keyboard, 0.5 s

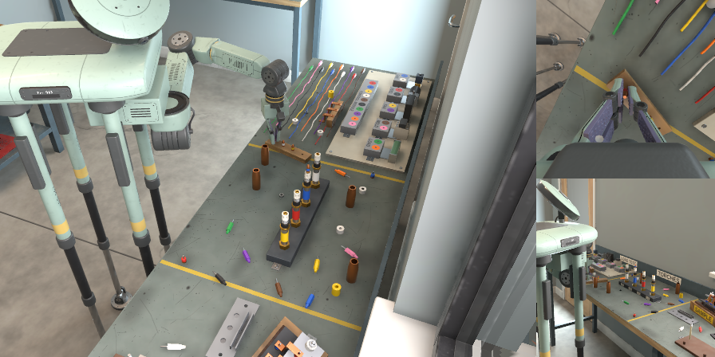R 23 965 1376, 0 100 0, 97 0 25, 7. Base. Camera 1854, 0 64 77, 100 0 0

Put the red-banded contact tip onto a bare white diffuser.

> d2 r51 s13 q8 x3
